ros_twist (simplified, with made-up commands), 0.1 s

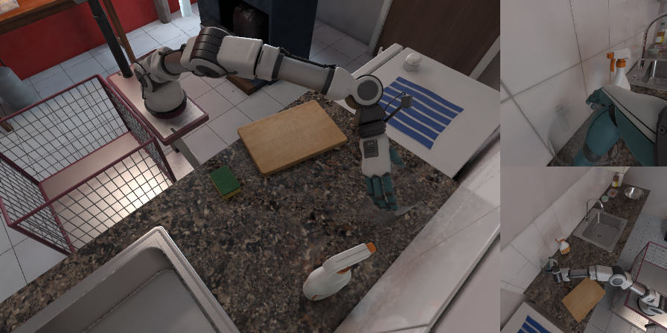R 457 -975 189, 27 -61 -74, -91 -41 0, 96, tips 15 -16 121, 21 113 120, 4 111 123, -12 107 122. Camera -20 -1014 801, 34 43 -83, 75 -66 -4

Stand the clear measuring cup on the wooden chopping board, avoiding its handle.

twist: {linear: {x: 0.005, y: 0.055, z: -0.002}, angular: {x: 0.00, y: 0.00, z: 0.00}}
gripper: {position: 0.096}
thumb: {thumb_x: 0.000, thumb_y: 0.000, thumb_z: 0.000}
index: {index_x: 0.000, index_y: 0.000, index_z: 0.000}
middle: {middle_x: 0.000, middle_y: 0.000, middle_z: 0.000}
ring: {ring_x: 0.000, ring_y: 0.000, ring_z: 0.000}
